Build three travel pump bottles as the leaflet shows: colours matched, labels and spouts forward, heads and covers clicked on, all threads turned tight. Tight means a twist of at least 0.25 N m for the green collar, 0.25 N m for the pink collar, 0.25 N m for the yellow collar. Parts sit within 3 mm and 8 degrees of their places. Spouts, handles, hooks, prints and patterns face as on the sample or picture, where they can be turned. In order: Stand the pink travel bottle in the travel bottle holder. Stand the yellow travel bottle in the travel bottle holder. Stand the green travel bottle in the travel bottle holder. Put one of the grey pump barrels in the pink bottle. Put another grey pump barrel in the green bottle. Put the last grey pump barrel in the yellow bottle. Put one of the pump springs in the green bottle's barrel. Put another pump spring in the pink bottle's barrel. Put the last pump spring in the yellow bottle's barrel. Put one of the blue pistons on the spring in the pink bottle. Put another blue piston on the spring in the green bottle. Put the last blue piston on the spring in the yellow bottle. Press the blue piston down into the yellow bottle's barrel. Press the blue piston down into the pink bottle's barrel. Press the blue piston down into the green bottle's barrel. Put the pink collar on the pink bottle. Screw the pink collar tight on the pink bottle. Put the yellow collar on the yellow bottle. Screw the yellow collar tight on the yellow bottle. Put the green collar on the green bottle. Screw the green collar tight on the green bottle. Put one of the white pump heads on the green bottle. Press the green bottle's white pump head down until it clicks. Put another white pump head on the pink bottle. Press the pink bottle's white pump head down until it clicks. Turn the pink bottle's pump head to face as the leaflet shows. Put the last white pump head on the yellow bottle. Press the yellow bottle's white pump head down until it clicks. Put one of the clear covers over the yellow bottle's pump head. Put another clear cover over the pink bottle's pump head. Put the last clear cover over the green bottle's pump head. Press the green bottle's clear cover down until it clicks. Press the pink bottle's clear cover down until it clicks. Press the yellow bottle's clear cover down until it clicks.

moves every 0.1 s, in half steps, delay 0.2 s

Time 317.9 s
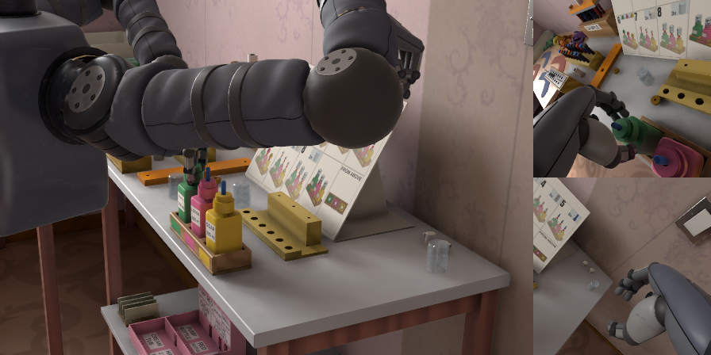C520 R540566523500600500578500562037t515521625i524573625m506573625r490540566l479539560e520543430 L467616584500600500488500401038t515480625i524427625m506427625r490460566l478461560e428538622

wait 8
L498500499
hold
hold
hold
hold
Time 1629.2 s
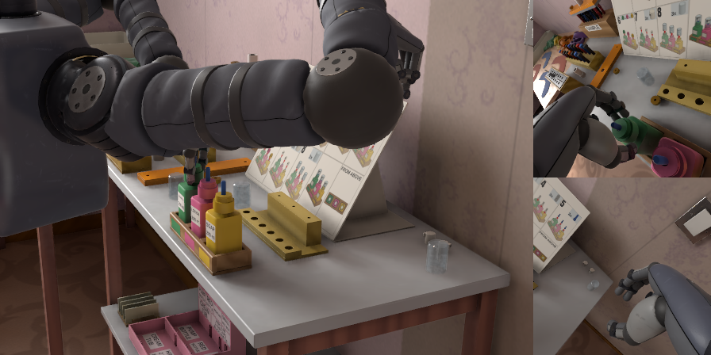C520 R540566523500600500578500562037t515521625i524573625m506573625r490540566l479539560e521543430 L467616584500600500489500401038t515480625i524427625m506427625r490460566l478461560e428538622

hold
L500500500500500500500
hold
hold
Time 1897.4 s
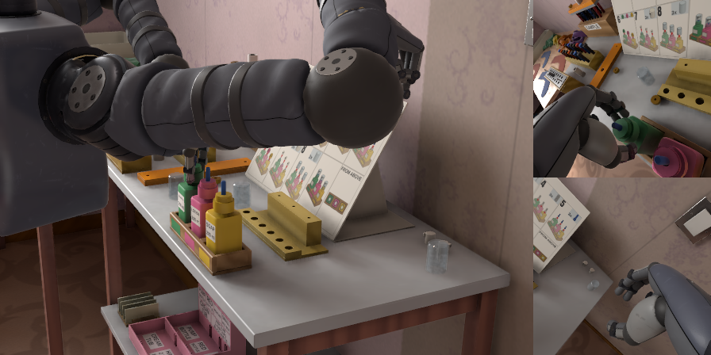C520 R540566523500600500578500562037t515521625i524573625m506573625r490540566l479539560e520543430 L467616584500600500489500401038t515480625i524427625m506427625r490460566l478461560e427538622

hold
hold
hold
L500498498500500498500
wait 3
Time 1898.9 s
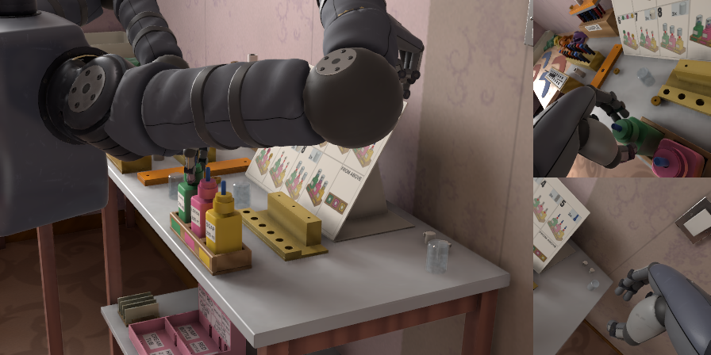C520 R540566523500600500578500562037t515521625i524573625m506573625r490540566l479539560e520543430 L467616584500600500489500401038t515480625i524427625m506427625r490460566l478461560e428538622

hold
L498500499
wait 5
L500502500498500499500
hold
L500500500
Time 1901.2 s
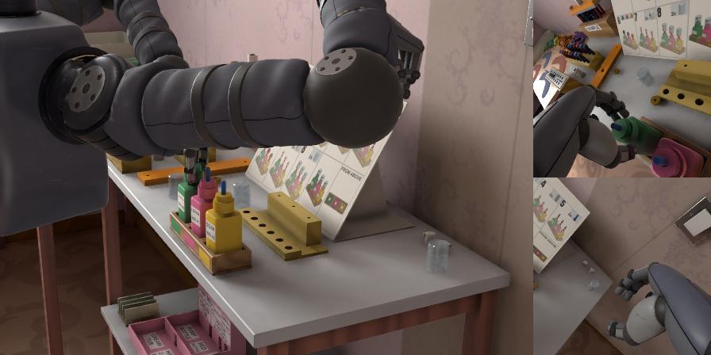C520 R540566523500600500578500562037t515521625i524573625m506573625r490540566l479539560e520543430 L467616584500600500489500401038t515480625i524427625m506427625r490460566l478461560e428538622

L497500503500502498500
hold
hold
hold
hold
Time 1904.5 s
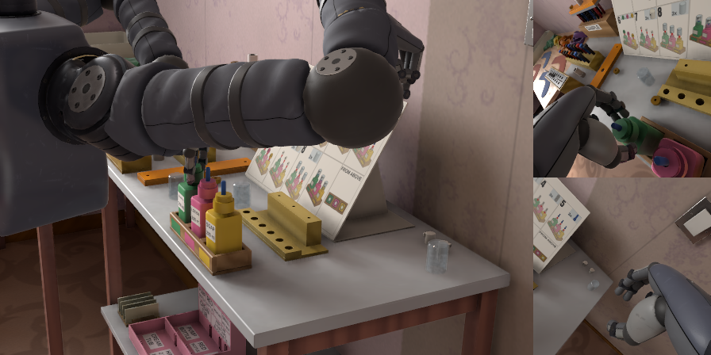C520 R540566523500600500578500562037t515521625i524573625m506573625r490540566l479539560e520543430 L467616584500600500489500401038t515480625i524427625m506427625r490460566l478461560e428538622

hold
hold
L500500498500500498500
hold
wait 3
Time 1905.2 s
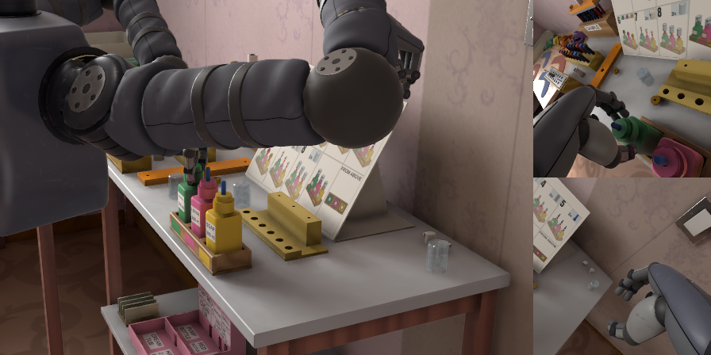C520 R540566523500600500578500562037t515521625i524573625m506573625r490540566l479539560e520543430 L467616584500600500489500401038t515480625i524427625m506427625r490460566l478461560e428538622

hold
L499500502
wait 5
L500498500499500502500
L502498500
hold
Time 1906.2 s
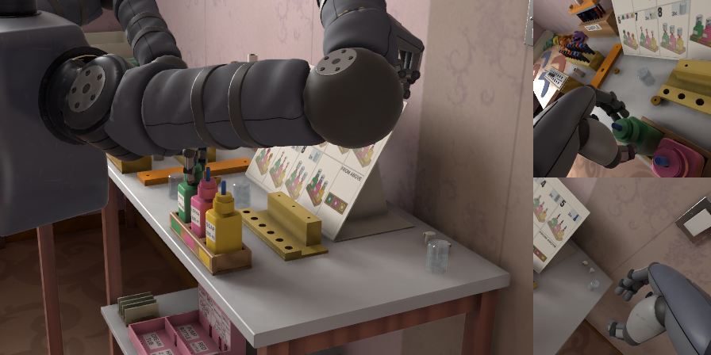C520 R540566523500600500578500562037t515521625i524573625m506573625r490540566l479539560e520543430 L467616584500600500489500401038t515480625i524427625m506427625r490460566l478461560e427538622

hold
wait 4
L498502499502502500500
hold
hold
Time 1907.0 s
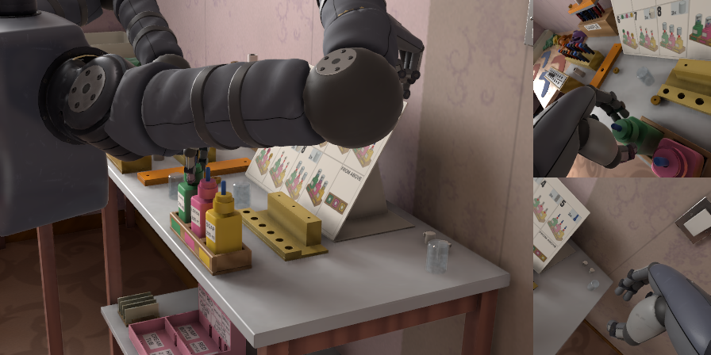C520 R540566523500600500578500562037t515521625i524573625m506573625r490540566l479539560e520543430 L467616584499600499489499401038t515480625i524427625m506427625r490460566l478461560e427538622

hold
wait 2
L500498502500498498500
hold
hold
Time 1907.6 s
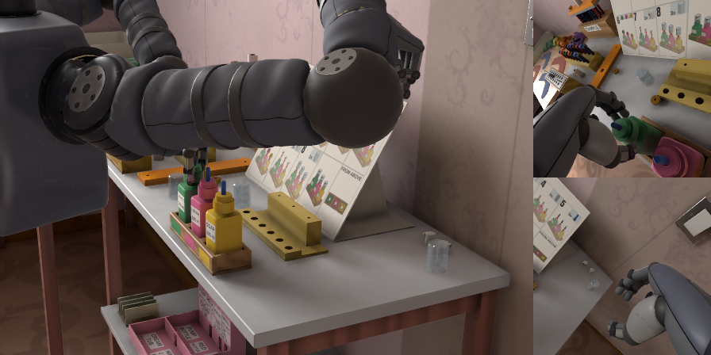C520 R540566523500600500578500562037t515521625i524573625m506573625r490540566l479539560e520543430 L467616584500600500488500401038t515480625i524427625m506427625r490460566l478461560e428538622

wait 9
L500500498
hold
hold
hold
hold
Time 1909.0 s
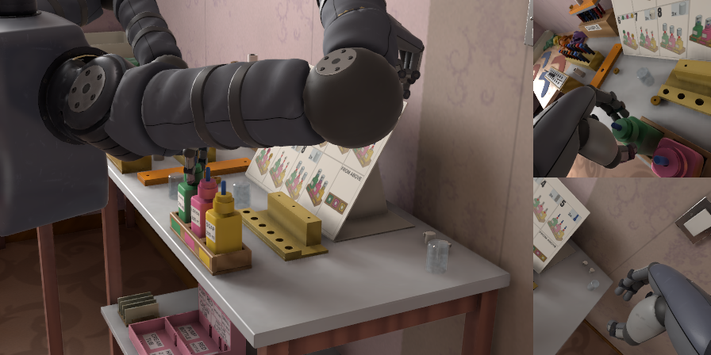C520 R540566523500600500578500562037t515521625i524573625m506573625r490540566l479539560e520543430 L467616584500600500489500401038t515480625i524427625m506427625r490460566l478461560e428538622

hold
L500500500499500502500
L499500502
hold
L500500500
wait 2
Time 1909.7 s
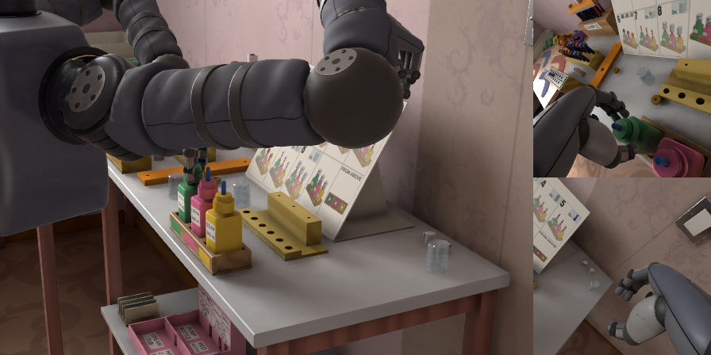C520 R540566523500600500578500562037t515521625i524573625m506573625r490540566l479539560e520543430 L467616584499600499489499401038t515480625i524427625m506427625r490460566l478461560e427538623

hold
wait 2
L500500500501502498500e502490493
Le502490493
hold
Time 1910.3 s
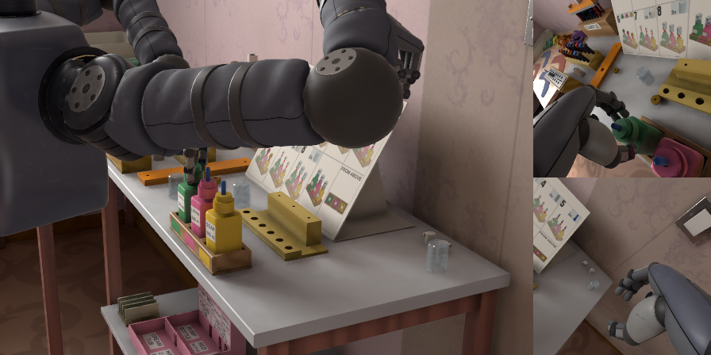C520 R540566523500600500578500562037t515521625i524573625m506573625r490540566l479539560e520543430 L467616584499600499489499401038t515480625i524427625m506427625r490460566l478461560e427538622

hold
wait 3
L498498500500498500500
hold
hold
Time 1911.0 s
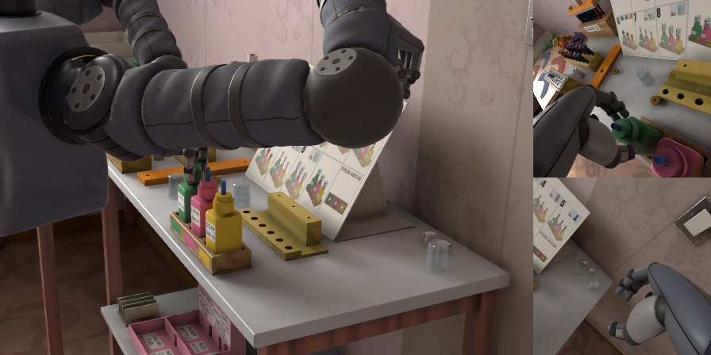C520 R540566523500600500578500562037t515521625i524573625m506573625r490540566l479539560e520543430 L467616584500600500488500401038t515480625i524427625m506427625r490460566l478461560e428537622

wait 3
L500502500
L500502500499500502500
hold
L500500500500500500500
hold
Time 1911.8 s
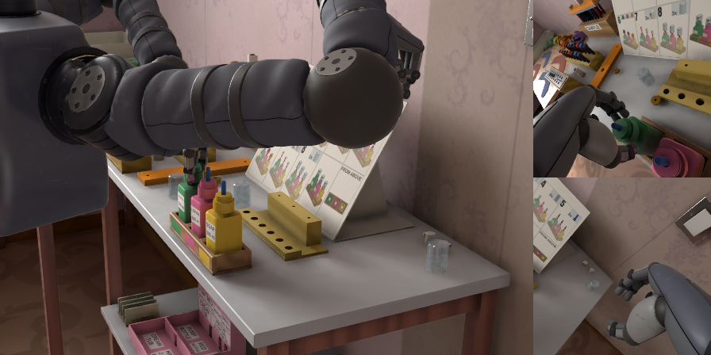C520 R540566523500600500578500562037t515521625i524573625m506573625r490540566l479539560e520543430 L467616584499600500489500401038t515480625i524427625m506427625r490460566l478461560e428537622

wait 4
L500498498
hold
hold
hold
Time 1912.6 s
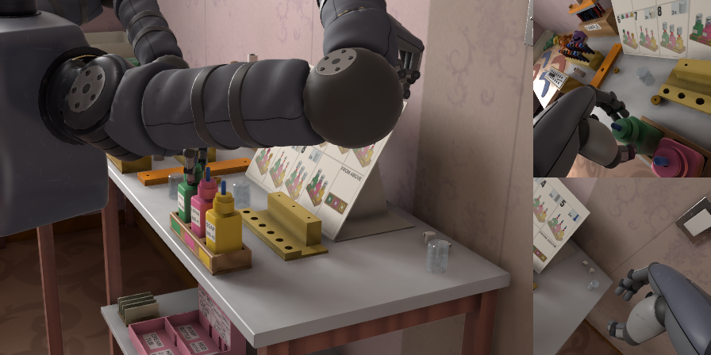C520 R540566523500600500578500562037t515521625i524573625m506573625r490540566l479539560e520543430 L467616584500600500489500401038t515480625i524427625m506427625r490460566l478461560e428537622

hold
hold
L500500502501500498500
hold
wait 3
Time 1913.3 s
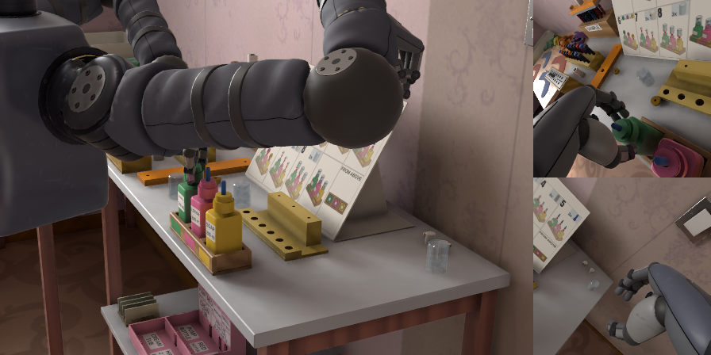C520 R540566523500600500578500562037t515521625i524573625m506573625r490540566l479539560e520543430 L467616584501600500489501401038t515480625i524427625m506427625r490460566l478461560e428537622

hold
hold
L498500500499502502500
hold
L500500500
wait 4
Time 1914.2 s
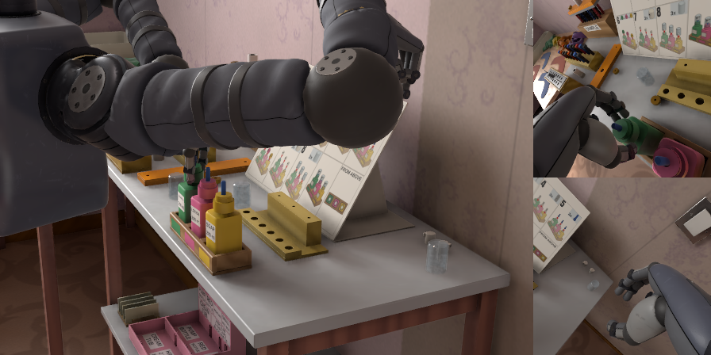C520 R540566523500600500578500562037t515521625i524573625m506573625r490540566l479539560e520543430 L467616584500600500488500401038t515480625i524427625m506427625r490460566l478461560e427537622

L500500500500498498500
hold
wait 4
L498500499502500501500
hold
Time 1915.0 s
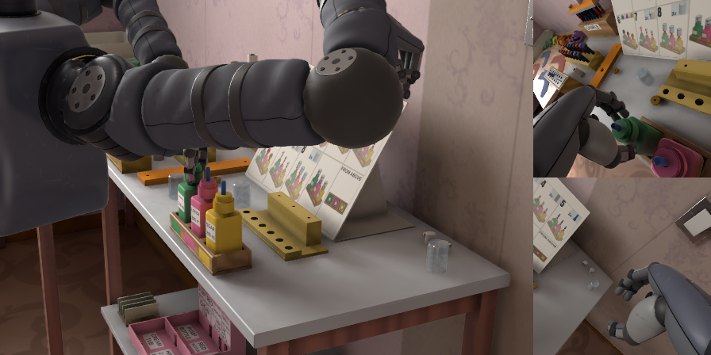C520 R540566523500600500578500562037t515521625i524573625m506573625r490540566l479539560e520543430 L467616584500600500489500401038t515480625i524427625m506427625r490460566l478461560e427537622

L500500500500500500500
hold
hold
hold
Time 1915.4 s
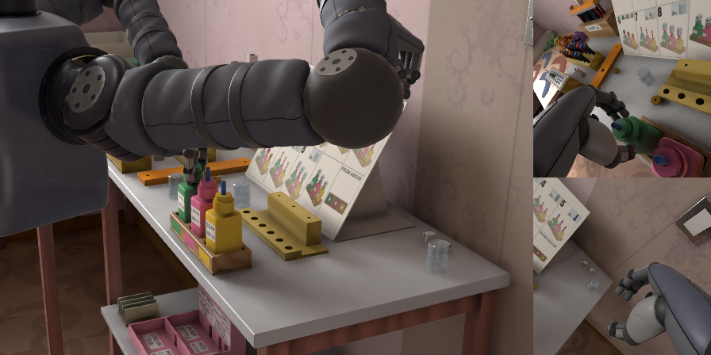C520 R541566522500600500578500562037t515521625i524573625m506573625r490540566l479539560e520543430 L467616584500600500489500401038t515480625i524427625m506427625r490460566l478461560e428537622

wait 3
L500498502
hold
L500500500
hold
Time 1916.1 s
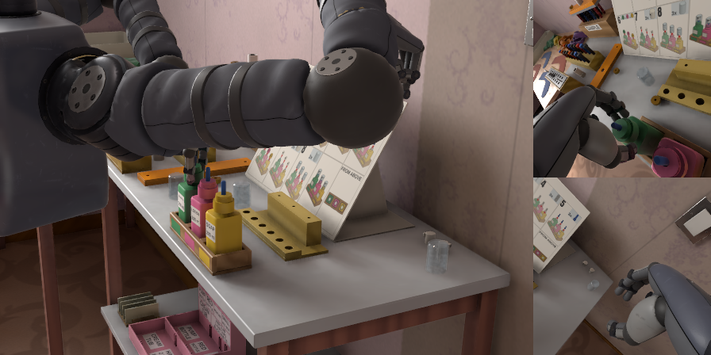C520 R540566523500600500578500562037t515521625i524573625m506573625r490540566l479539560e520543430 L467616584500600500489500401038t515480625i524427625m506427625r490460566l478461560e428537622

hold
hold
hold
hold
L500500498
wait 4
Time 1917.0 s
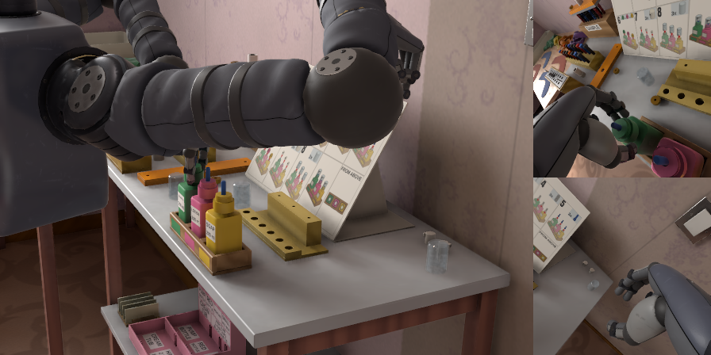C520 R540566523500600500578500562037t515521625i524573625m506573625r490540566l479539560e520543430 L467616584500600500489500401038t515480625i524427625m506427625r490460566l478461560e428537622

hold
L499500502498500500500
hold
hold
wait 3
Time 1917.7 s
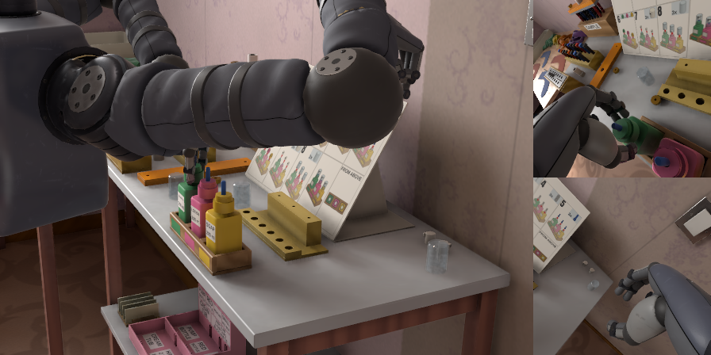C520 R540566523500600500578500562037t515521625i524573625m506573625r490540566l479539560e520543430 L467616584500600499489499401038t515480625i524427625m506427625r490460566l478461560e427537622

hold
hold
L501498498502500500500
hold
L500500500
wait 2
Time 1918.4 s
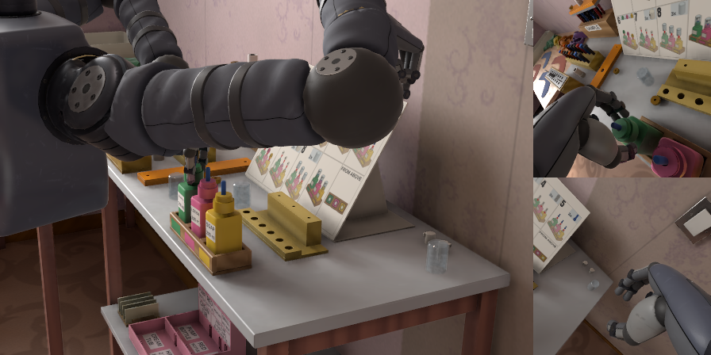C520 R540566523500600500578500562037t515521625i524573625m506573625r490540566l479539560e520543430 L467616584500600500489500401038t515480625i524427625m506427625r490460566l478461560e428537622

hold
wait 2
L500500500500502498500
hold
L499500502500500500500
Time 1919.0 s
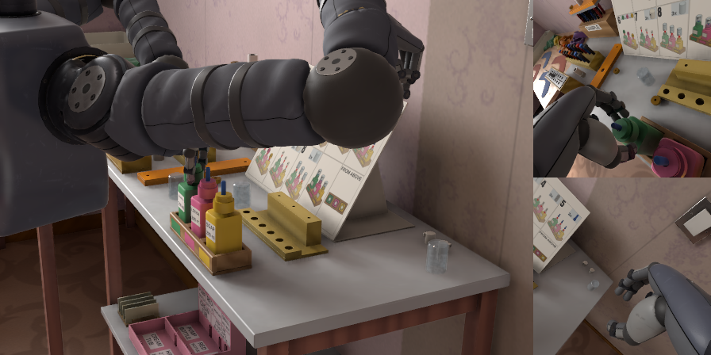C520 R540566523500600500578500562037t515521625i524573625m506573625r490540566l479539560e520543430 L467616584500600500489500401038t515480625i524427625m506427625r490460566l478461560e428537622

hold
hold
hold
hold
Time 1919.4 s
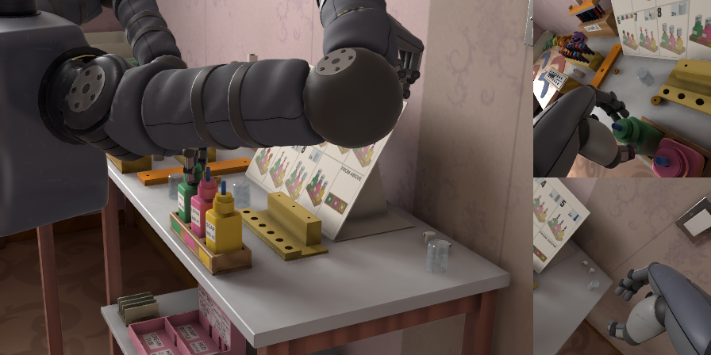C520 R540566523500600500578500562037t515521625i524573625m506573625r490540566l479539560e520543430 L467616584500600500488500401038t515480625i524427625m506427625r490460566l478461560e427537622

L500498498
L501498498
hold
hold
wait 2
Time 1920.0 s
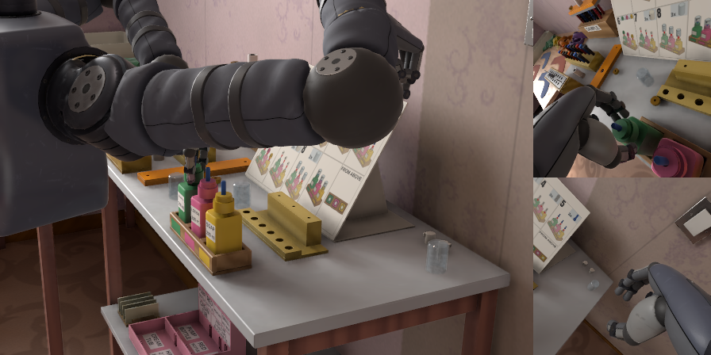C520 R540566523500600500578500562037t515521625i524573625m506573625r490540566l479539560e520543430 L467616584500600500488500401038t515480625i524427625m506427625r490460566l478461560e428537622

hold
L498502500498498500500
hold
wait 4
L500500500502500501500
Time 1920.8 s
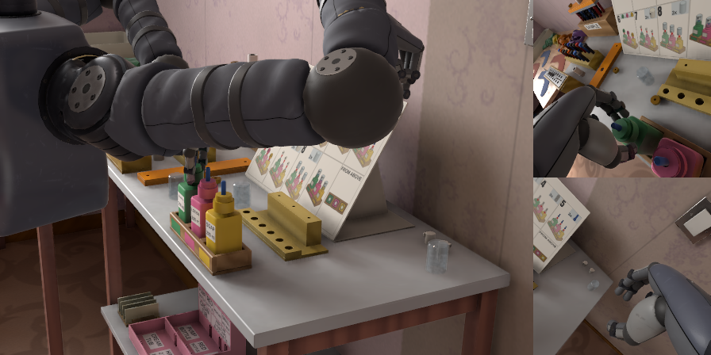C520 R540566523500600500578500562037t515521625i524573625m506573625r490540566l479539560e520543430 L467616584500600499489499401038t515480625i524427625m506427625r490460566l478461560e427537622

hold
hold
hold
hold
hold
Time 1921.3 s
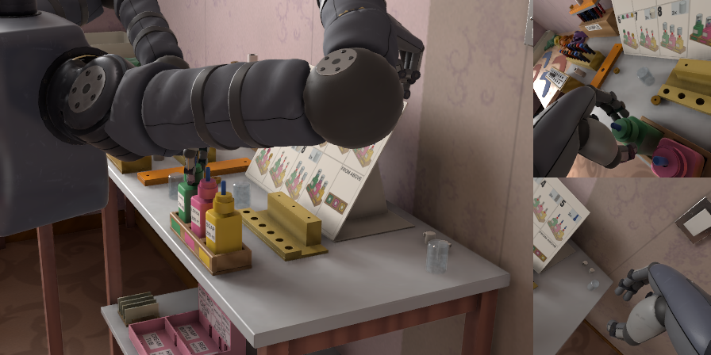C520 R540566523500600500578500562037t515521625i524573625m506573625r490540566l479539560e520543430 L467616584499600500489500401038t515480625i524427625m506427625r490460566l478461560e428537622

L498498500
L498498500500502498500
hold
hold
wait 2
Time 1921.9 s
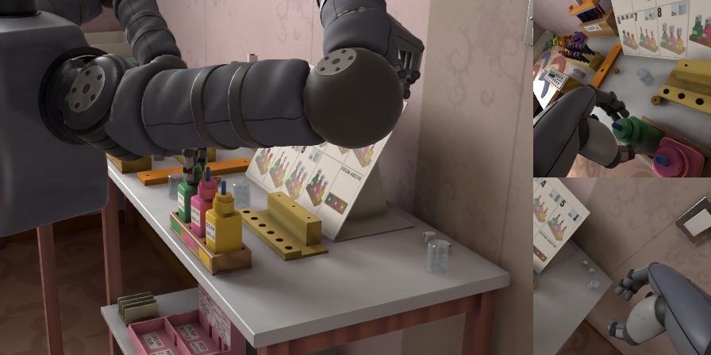C520 R540566523500600500578500562037t515521625i524573625m506573625r490540566l479539560e520543430 L467616584500600500488500401038t515480625i524427625m506427625r490460566l478461560e427537622

hold
L502500501
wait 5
L500500498500498502500
L498500499
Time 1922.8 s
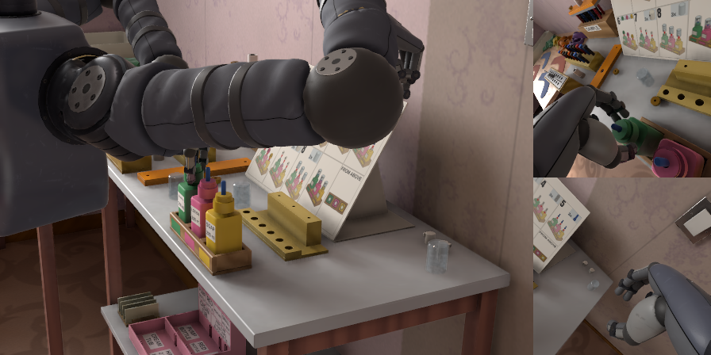C520 R540566523500600500578500562037t515521625i524573625m506573625r490540566l479539560e520543430 L467616584500600500488500401038t515480625i524427625m506427625r490460566l478461560e427537622

hold
hold
L500500500
hold
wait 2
